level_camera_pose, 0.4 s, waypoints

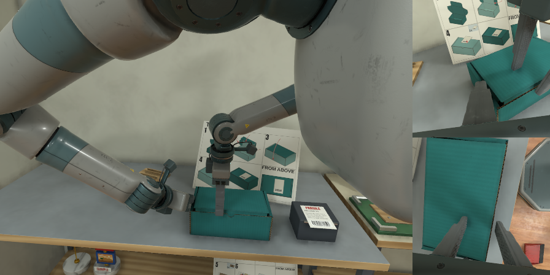R 54 454 692, 1 99 11, -8 11 -99, 58. L -41 456 723, 39 52 76, 89 0 -46, 0. Base. Camera 561, 1 32 95, 100 -3 0
R514613423501599511492511401058 L490614431539552576589500454000 B500500500

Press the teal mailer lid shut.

R513617423501600507492507401058 L490615431538553576589500455000
